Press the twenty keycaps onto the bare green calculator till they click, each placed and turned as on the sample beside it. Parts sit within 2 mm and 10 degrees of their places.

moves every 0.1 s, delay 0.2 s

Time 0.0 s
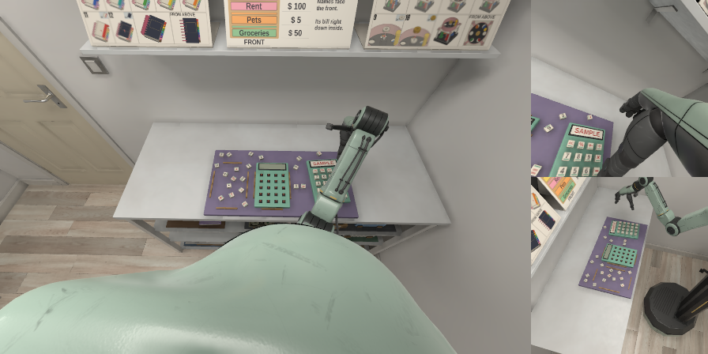C558 R575656386500600500531500595115t519487648i527625649m505626650r484626645e533646294

hold
Rm500498500
Ri497500500m500477498r500488501
Ri495500500m501448482r500451492
Ri493500499m502435455r502429465
Rm502452449r503438437
Rm502478463r503470444
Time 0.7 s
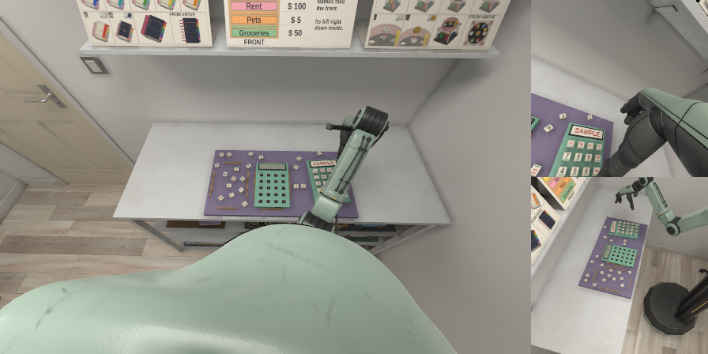C558 R575656386500600500531500595100t519487648i524625649m506587641r483594644e533646294

Rm501495485r501494468
Rm501498492
Ri499500500m500500494
R499504501498498500500t500503501i500497500
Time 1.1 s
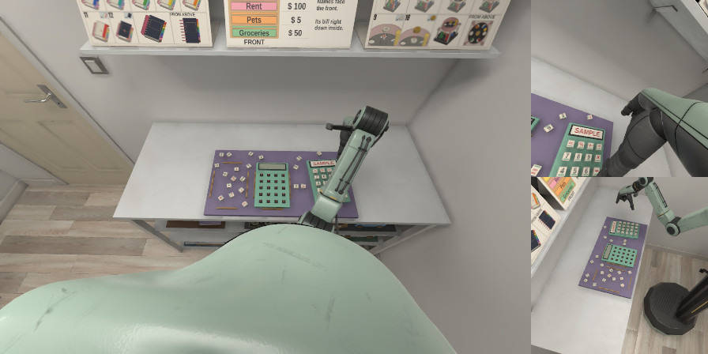C558 R575656386500600500531500595081t520487647i520621650m508553595r486548581e533646294

R498510502496495499500t500507501i500494500
R496518503494492499500t500510501i500491500
R494526504491488499500t500511501i500491500
R493529504489486498500t500511500i500490500
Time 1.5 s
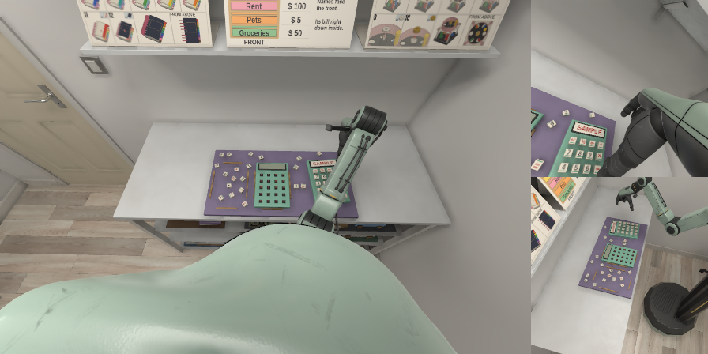C558 R575659387501600496526504596073t520492649i520615650m508553590r486548580e533645295

R492529503490486498500t500511500i500489500
R491528501490485499500t500510500i500489500
R491527500490485500500t500510500i500489500
R491526499491485500500t500510500i500489500
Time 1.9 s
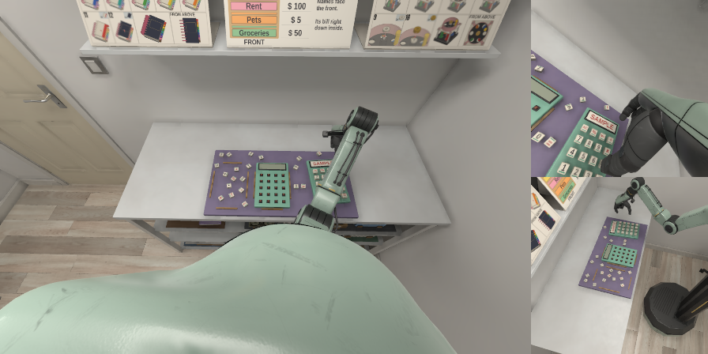C558 R572672387506598480506519598053t520506649i520602650m508553590r486548580e533643298

R490526498491485500500t500509500i500489500
R489525496491485501500t500509500i500489500
R489525495492485502500t500510500i500495500
R491521496493487501500t500510500i500495500
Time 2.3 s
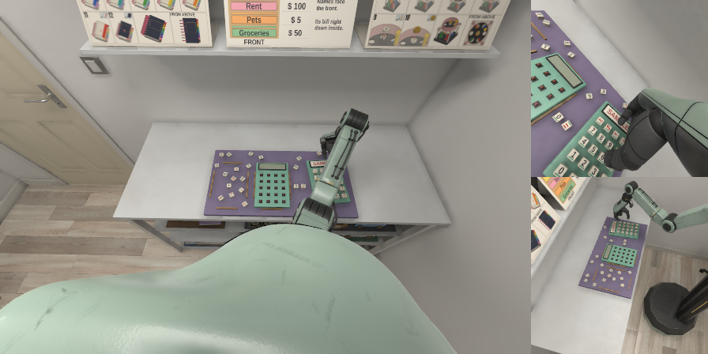C558 R567684386512594468483534593035t520517649i520589650m508553590r486548580e533640303

R493515497495490501500t500500499i500496499r500500499
R495508498497494501500t500504499i501491499m500500498r500500498
R498503499t500501500i500499500m500499500r500500499
Rt500504500m500500501
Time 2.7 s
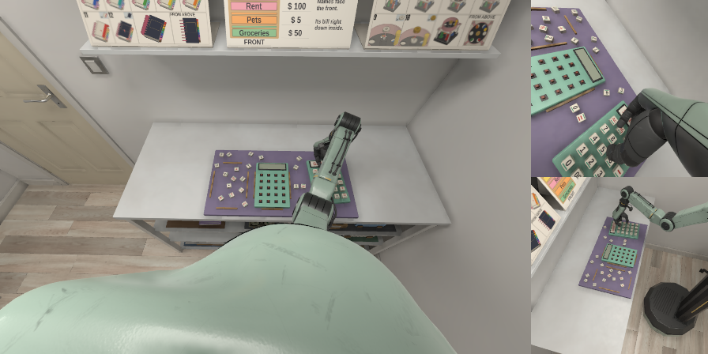C558 R564692384516591461466542584024t520525649i520583650m508553589r486548580e533638306

Rt500499500i500502500m500500501r500500501
Rt500502500i500502500
R505500502500503500500t500502500
R512500504500509500500i499501500
R524500508500513500500
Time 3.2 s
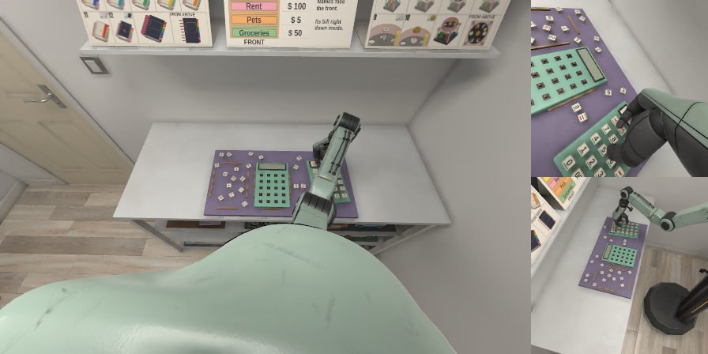C558 R564692384516591461465542584021t520527648i521582650m508552590r486548580e533638306

R538500512501514500500
R542499514501513500500
R538499512501511500500
R534499511501510499500
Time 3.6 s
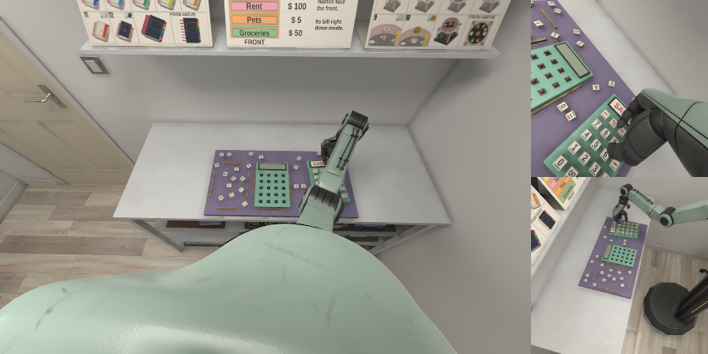C558 R574693387509591458480543588019t520529649i520583650m508552589r486548580e539632310

R528499509501512499500
R520499507501513499500
R512500504501509499500
hold
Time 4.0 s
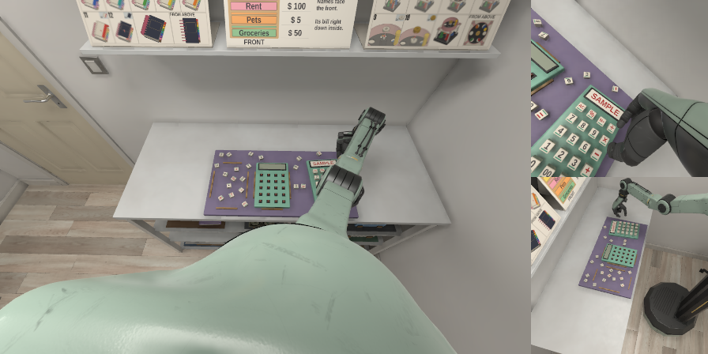C558 R588692392501590457496543590019t520529649i520583650m508552589r486548580e548618317

hold
hold
hold
R494500500500503500500
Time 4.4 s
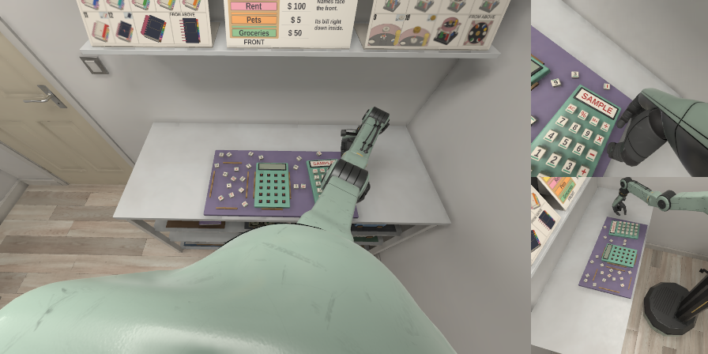C558 R591692393498591458504542591019t520529649i520583650m508552589r486548580e550615318

R486500499500505500500
R475500497500505500500
R466500496500505500500
R457501495499506500500
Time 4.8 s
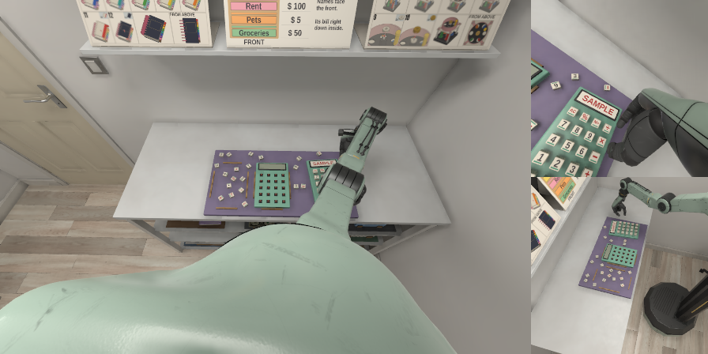C558 R588692393497591458507542591019t520529649i520583650m508552589r486548580e547619316

R450501495499506501500
R446501495499506501500
R445501494499506501500
R445501494499506500500
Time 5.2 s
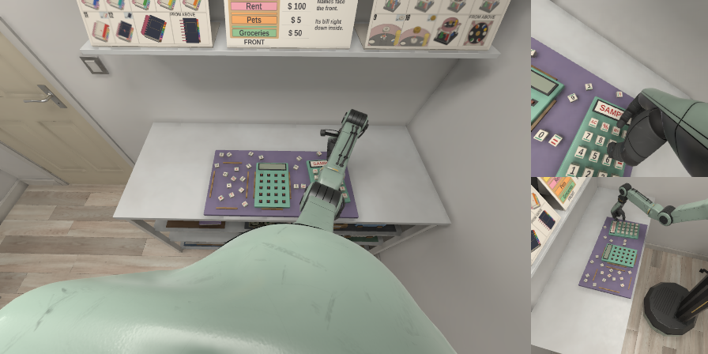C558 R571692391493591459515541590019t520529649i520583650m508552589r486548580e536633310

R445501494499506500500
R445501494499507501500
R446501494499507501500
R446501494499506501500
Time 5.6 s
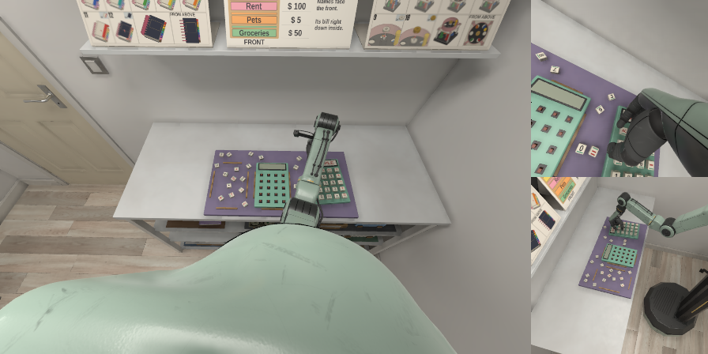C558 R546693389490591460524541588019t520529649i520583650m508552589r486548580e523643304

R445500495500506501500
R448500495500506501500
R452501495499506501500
R463501496499506501500
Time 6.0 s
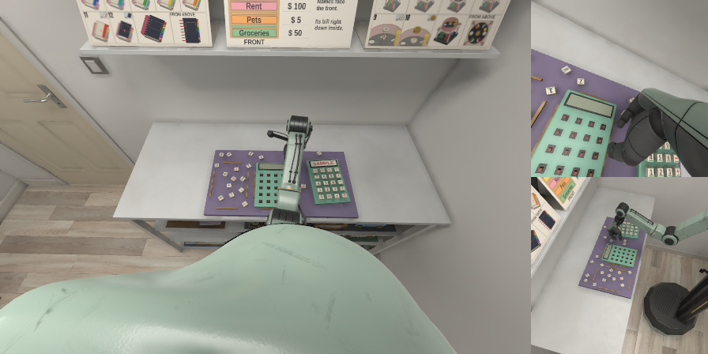C558 R522693386485591461532541585019t520529649i520583650m508552589r486548580e511648299

R476500497500506500500
R489500498500504500500
R496500499
hold
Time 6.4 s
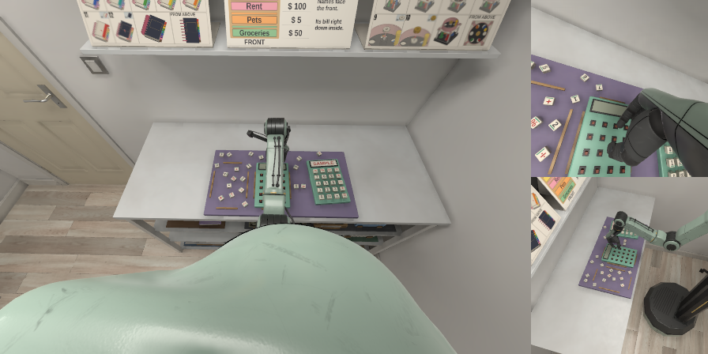C558 R506693385482591462539542582019t520529649i520583650m508552589r486548580e505650296

hold
R495501502505506498500t500499500i500501500
R489503505510512495500
R478507509511513493500
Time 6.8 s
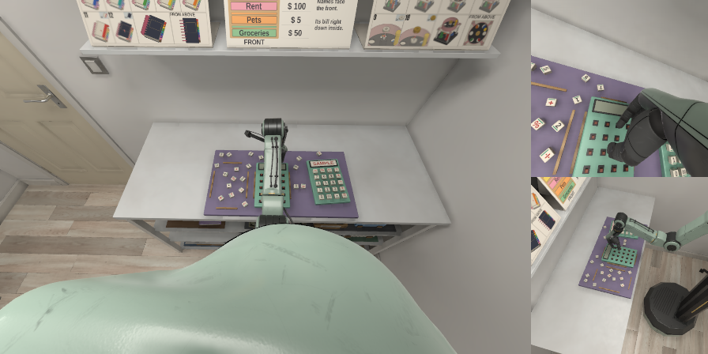C558 R504693384481591463541542581019t520529649i520583650m508552589r486548580e504650296

R468510514511513492500
R463512517511514491500
R461512518510514491500
R461508518510513491500
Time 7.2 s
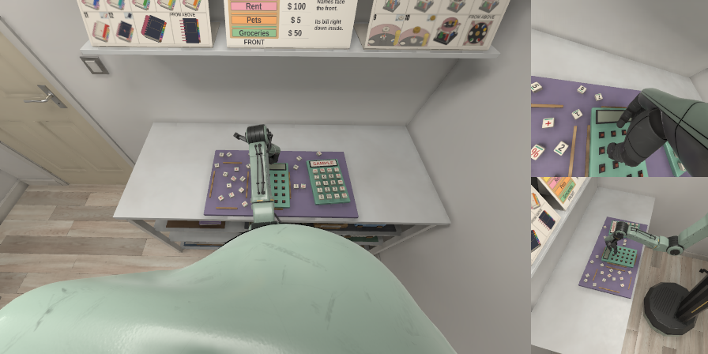C558 R495696390485597481559525576021t520528649i520583650m508552589r486548580e498653292

R465504517510513490500
R473508512509513489500
R483512506508512490500
R492509502505507494500
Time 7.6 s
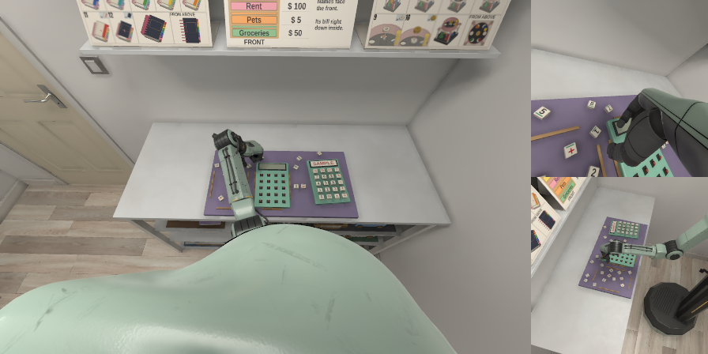C558 R479700398497600497577504564021t520528649i520583650m508552589r486548580e487649295

hold
R501500500501500500500
R501500500
hold
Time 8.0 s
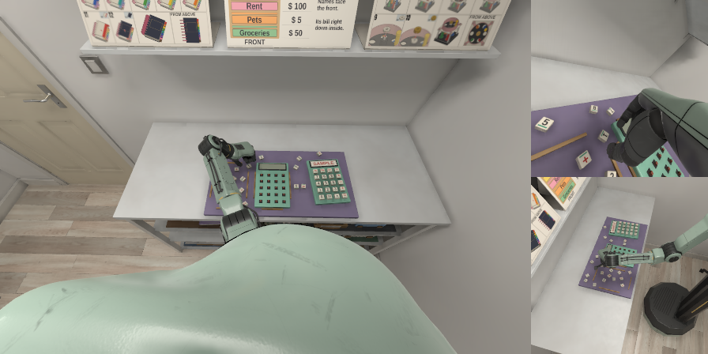C558 R475703400507600505583492555021t520528649i520583650m508552589r486548580e481646297

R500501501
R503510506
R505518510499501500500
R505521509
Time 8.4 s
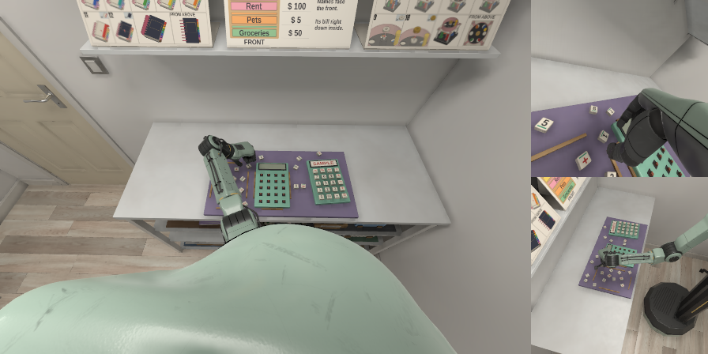C558 R475704400507600505583491555021t520528649i520583650m508552589r486548580e481647297

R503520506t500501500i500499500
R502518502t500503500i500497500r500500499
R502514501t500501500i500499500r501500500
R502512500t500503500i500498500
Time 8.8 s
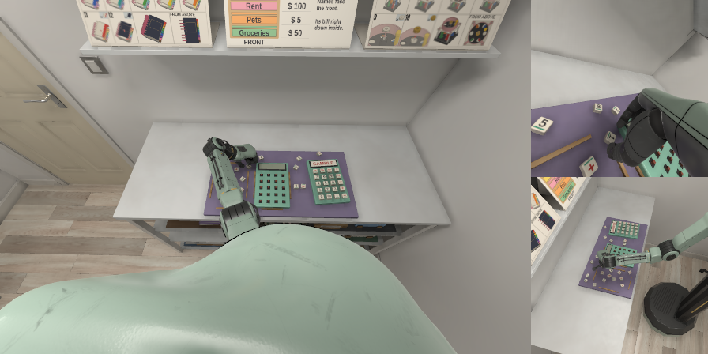C558 R477711403507600504584492554021t520528649i520583650m508552589r486548580e480643302

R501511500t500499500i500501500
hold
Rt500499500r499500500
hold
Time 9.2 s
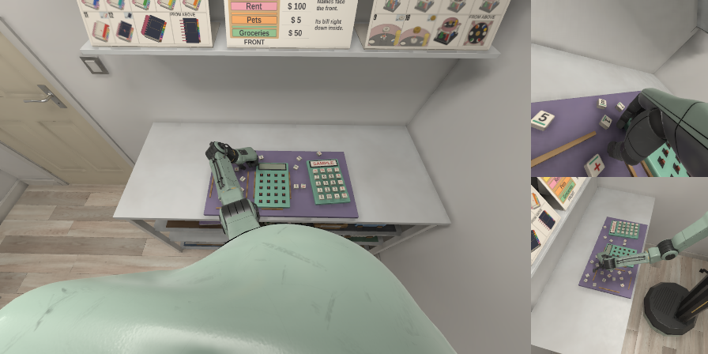C558 R477718404507600504584492554017t519531648i520582650m508552589r487548580e480642304

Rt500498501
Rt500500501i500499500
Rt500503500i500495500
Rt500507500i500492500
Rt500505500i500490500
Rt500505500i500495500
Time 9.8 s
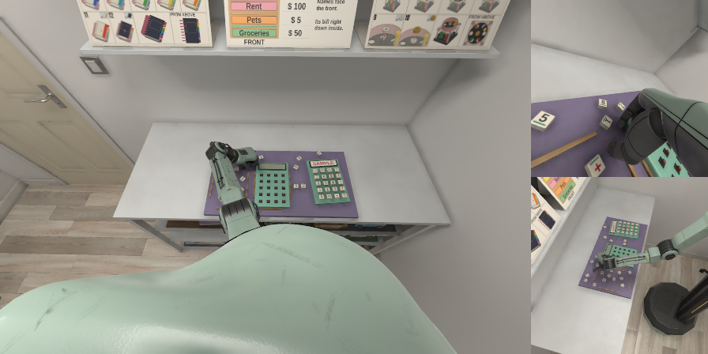C558 R477718404506600504584492554017t519531649i521581650m508552589r486548580e480642304

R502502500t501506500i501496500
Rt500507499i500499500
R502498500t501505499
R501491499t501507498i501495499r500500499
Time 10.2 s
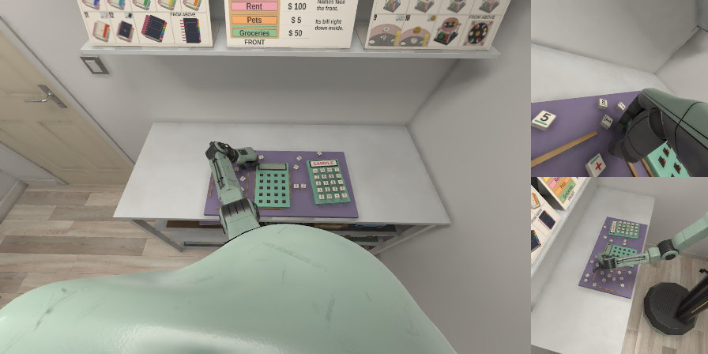C558 R477718404506600504584492554011t519533649i521573650m508552589r486548580e480642304

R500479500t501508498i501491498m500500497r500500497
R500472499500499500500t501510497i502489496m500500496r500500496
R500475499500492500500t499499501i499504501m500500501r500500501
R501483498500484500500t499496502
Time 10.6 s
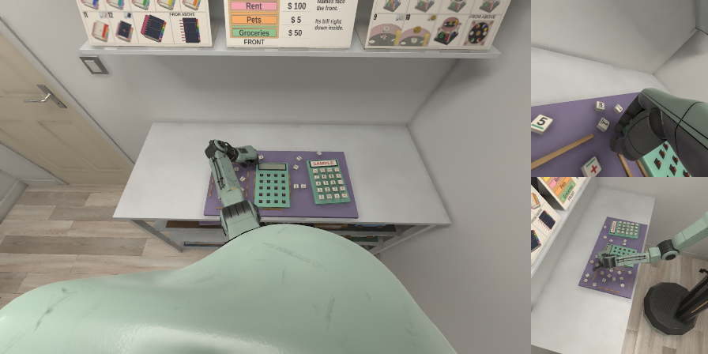C558 R478715404507600504584492554002t520540648i522570650m508552589r486548579e481643302

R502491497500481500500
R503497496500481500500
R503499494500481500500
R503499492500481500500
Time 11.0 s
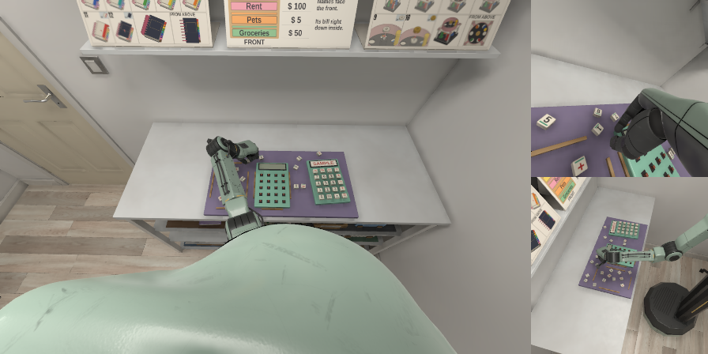C558 R478705403506600506571492570002t519541649i521571650m508552590r486548579e485649295

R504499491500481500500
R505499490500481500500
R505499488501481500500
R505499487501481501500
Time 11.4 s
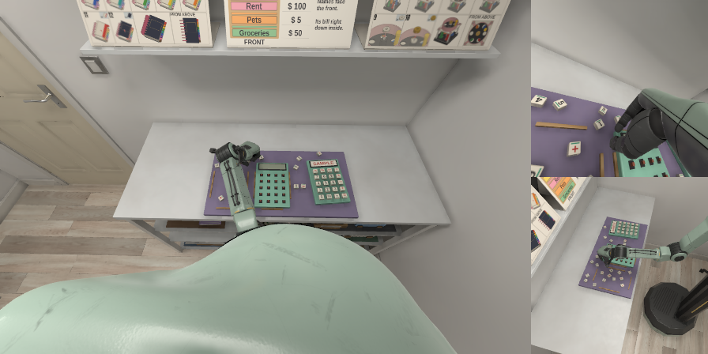C558 R479705400504600507548492588003t519540649i521572650m508552590r486548579e491655286

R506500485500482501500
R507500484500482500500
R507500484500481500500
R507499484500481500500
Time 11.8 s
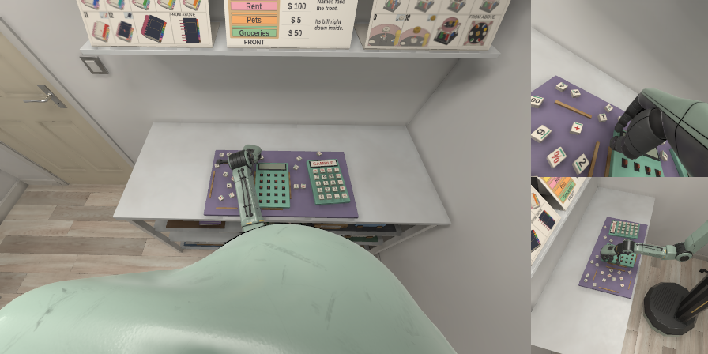C558 R481704395502600508521492597003t519540649i521572650m508552590r486548579e496659276

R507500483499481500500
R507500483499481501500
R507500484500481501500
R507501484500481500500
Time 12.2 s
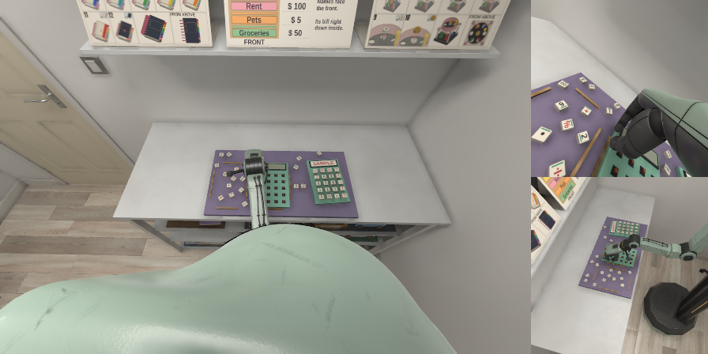C558 R484704387500600508491492599003t519540649i521572650m508552590r486548579e500661268

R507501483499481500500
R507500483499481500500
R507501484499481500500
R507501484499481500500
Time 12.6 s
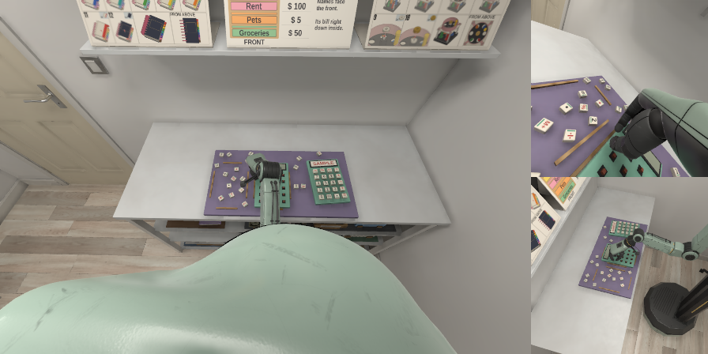C558 R487704380497600508463491592003t519540649i521572650m508552590r486548579e503662264

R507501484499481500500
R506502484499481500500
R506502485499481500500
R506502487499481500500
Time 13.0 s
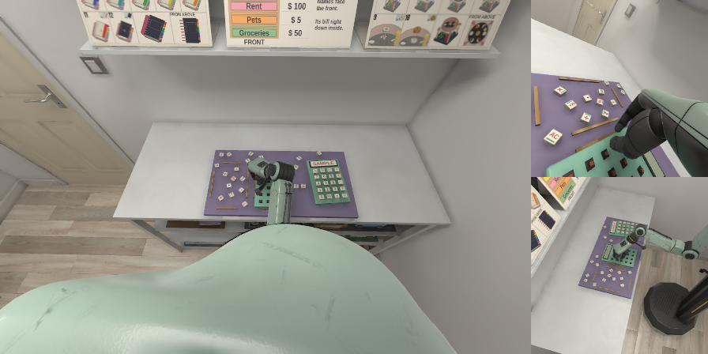C558 R490704373495600507438491578003t519540649i521572650m508552590r486548579e505662264

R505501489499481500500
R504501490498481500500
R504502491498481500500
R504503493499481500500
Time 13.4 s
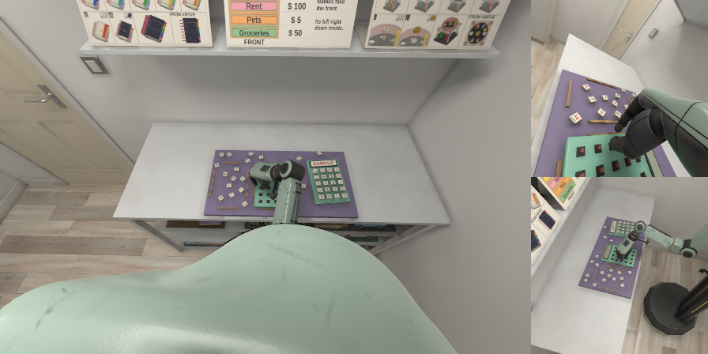C558 R492704367493600506418491556003t519540649i521572650m508552590r486548579e507661267

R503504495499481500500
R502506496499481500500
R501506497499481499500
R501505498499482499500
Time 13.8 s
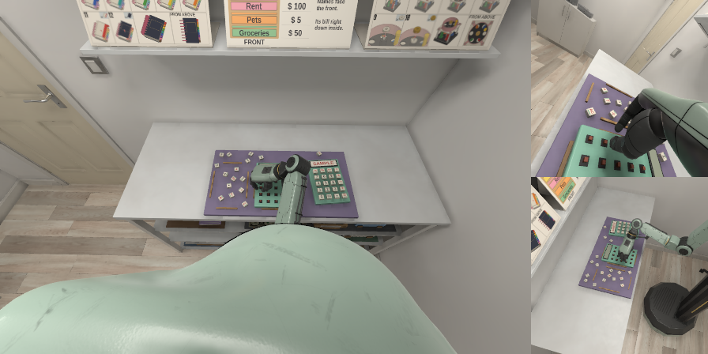C558 R493706363492600504405491530003t519540649i521572650m508552590r486548579e510660274

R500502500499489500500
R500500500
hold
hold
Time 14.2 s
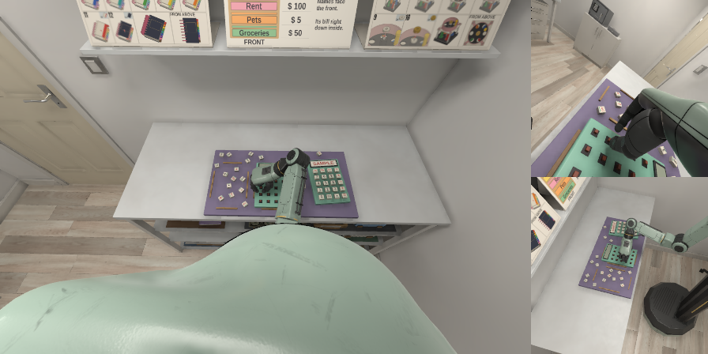C558 R494708362492600501401492506003t519540649i521572650m508552590r486548579e511657281

R500497500500508500500t500499500i500501500
R500494502499516500500t500496500i499505500
R499494502499519500500t500492500i499508500
R498496503499519500500
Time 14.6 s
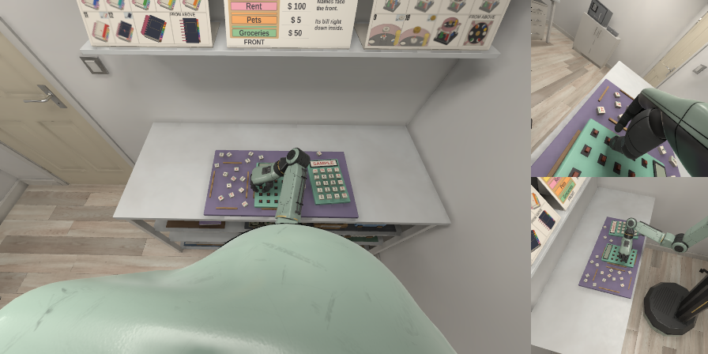C558 R494707362492600501401492508003t519540649i521572650m508552590r486548579e511657280

R497497505499518501500
R496498507500518501500i500502500
R496499508500519500500
R496499509500519500500
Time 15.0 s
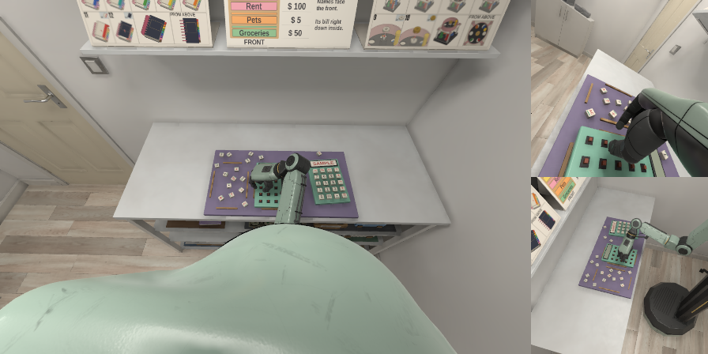C558 R493705364492600501408492539014t519533649i520579650m508552590r486548579e509660273

R495498511500518501500
R494499512500518501500
R494499514500519500500
R493500515500519500500
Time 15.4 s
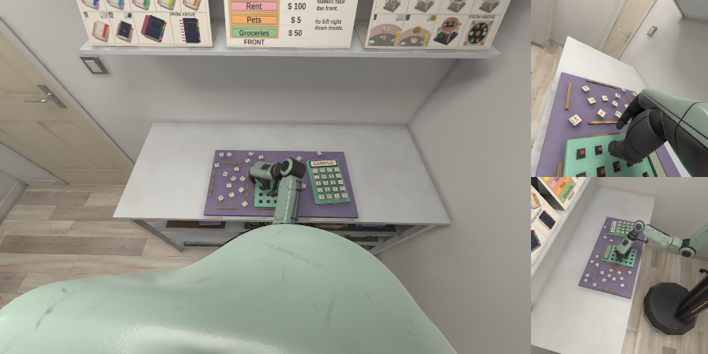C558 R491704368491600502423492563014t519533649i521580650m508552590r486548579e507661268

R493499516500518501500
R492499516500518501500
R492499517500518501500
R492500517500518501500
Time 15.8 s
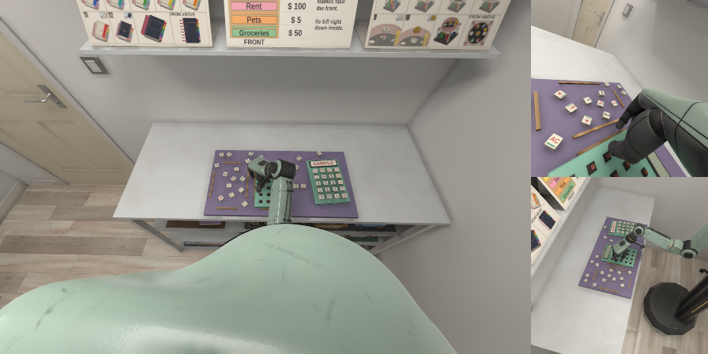C558 R488704375491600504444492583015t519533649i521580650m508552590r486548579e505662266

R492500517501519500500
R492500517501519500500
R492500516500518501500
R493500516500518501500
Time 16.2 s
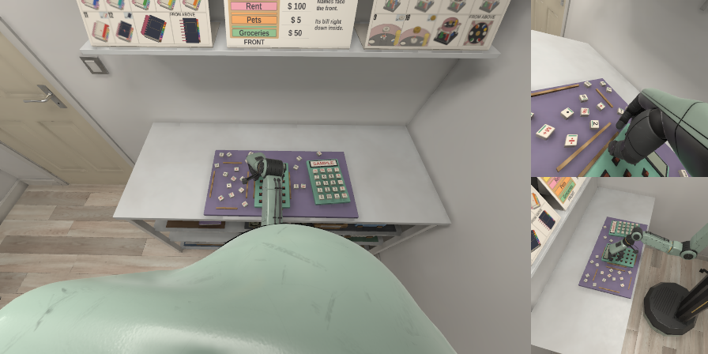C558 R485704383491599506470492595015t519533649i521580650m508552590r486548579e503661267

R493500517501519500500
R492500517501519500500
R492501517500518501500
R492500517500518501500
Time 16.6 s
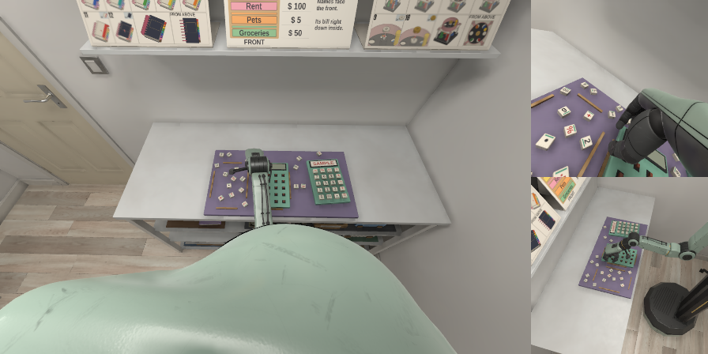C558 R482704389491599508495492600015t519533649i521580650m508552590r486548579e500660271

R492500516501519500500
R492500516501519500500
R493501514501518501500
R494501513501518501500
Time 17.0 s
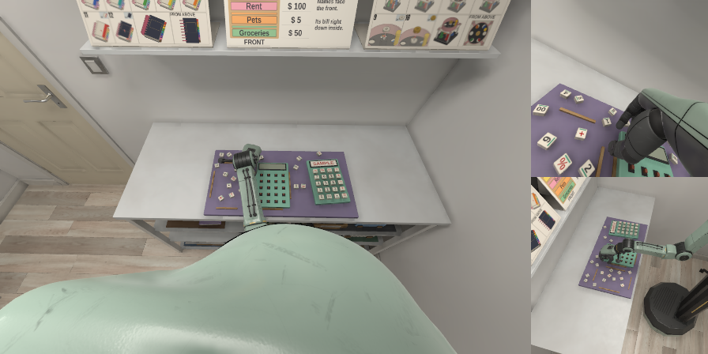C558 R478704398493599510527492596015t519533649i521580650m508552590r486548579e496658278

R495501511500519500500
R495501510500519500500
R495503508501518501500
R496505507501518501500
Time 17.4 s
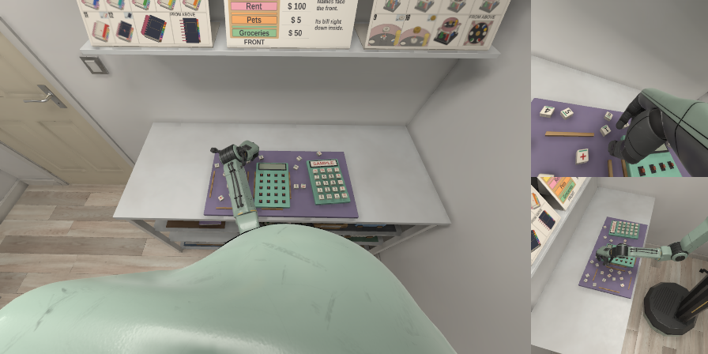C558 R476705403494599513550491586015t519533649i521580650m508552590r486548579e491654286

R497508505501519500500
R497510504501519500500
R498510503500518500500
R499508502500517500500
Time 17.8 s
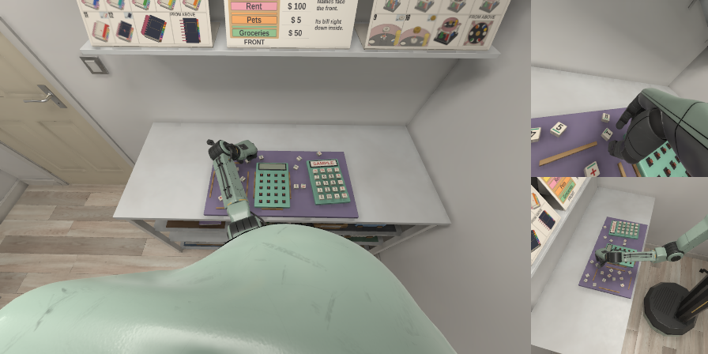C558 R474707407498599515575491566015t519533649i521580650m508552590r486548579e485649294

R500504501500511500500
hold
hold
hold
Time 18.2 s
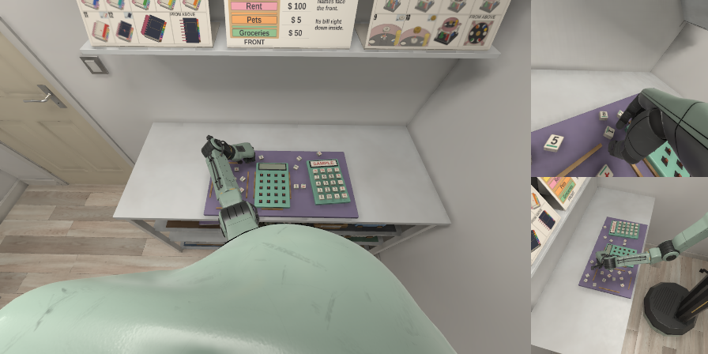C558 R474711408501599516588491546015t519533649i521580650m508552590r486548579e480643302

R504505507500496500500
R508511514501494500500
R508512511500496501500
R505511505500498501500
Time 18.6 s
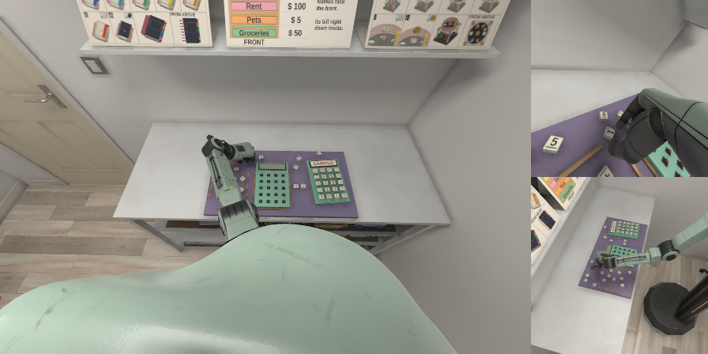C558 R474711409501599516587491548015t519533649i521580650m508552590r486548579e480642303

R504506503
R504502502
R505500503
R506501503
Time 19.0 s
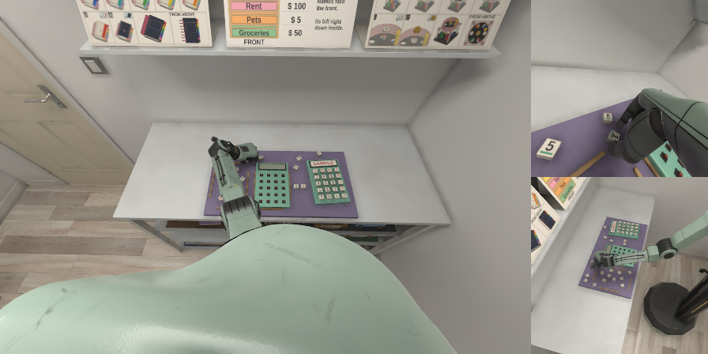C558 R477716412500599516585492551015t519533649i521580650m508552590r486548579e481641305

R504502503
R501504501t500503500i500498500
R500505500t500506500i500494500
R500505499
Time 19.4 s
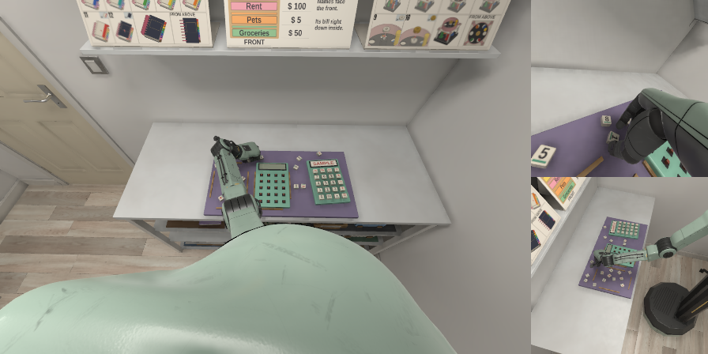C558 R479716414500599516585492551015t519533649i521580650m508552590r486548579e482640307

R500503500t500505500i500494500
Rt501503499i501496499
Rt501509497i501491497m500500497r500500498
R501501500t502514495i502486495m500499496r500500496
